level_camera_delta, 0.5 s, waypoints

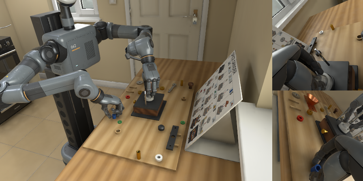R -148 577 747, 0 100 1, 88 -1 47, 18, tips 17 30 124, 25 63 125, 6 65 124, -13 40 67. L 24 501 805, -7 100 -4, -32 2 95, 14, tips 16 -30 124, 25 -61 125, 6 -61 125, -14 -43 57. Base. Camera 610, -3 52 85, 100 7 0

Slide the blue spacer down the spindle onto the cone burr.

R500500500500500500482t500505499i500493499m500496500r500500500 L501408509501505499531t500517500i501482500m500483499r500503506 B500500500
